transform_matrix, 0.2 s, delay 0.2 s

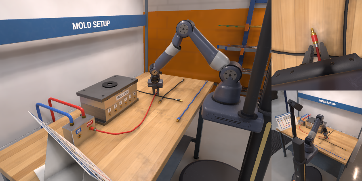R 554 -51 15, 8 -33 -94, -96 -29 2, 21. Base. Camera -2 1139 588, 49 -78 -39, -85 -52 -3
matrix: 0.274 -0.958 0.083 0.554 -0.900 -0.286 -0.328 -0.051 0.338 0.016 -0.941 0.015; gripper: 0.021
base: 0.000 0.000 0.000

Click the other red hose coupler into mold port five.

matrix: 0.275 -0.958 0.080 0.553 -0.900 -0.286 -0.328 -0.051 0.337 0.018 -0.941 0.015; gripper: 0.000
